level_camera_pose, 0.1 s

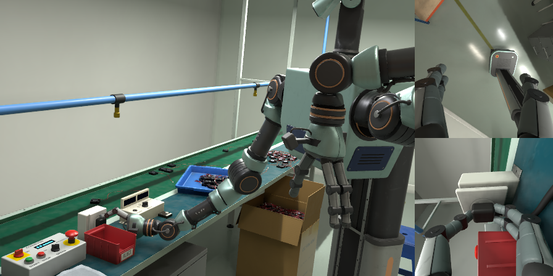R -318 628 1455, -99 3 11, 3 100 0, 33, tips 0 -26 144, 12 24 145, -12 24 145. L 214 260 758, 0 100 0, -34 0 94, 126, tips 0 75 145, 12 -74 147, -12 -74 147. Camera 689, 1 20 98, 100 -7 0
R420657614401503511503600500033t500500500i500500500m500500500 L554565439500600500466500594126t500500500i500500500m500500500

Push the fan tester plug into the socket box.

R416656616401503511503600500018t500532487i500475492m500475492 L552565440500600500466500594126
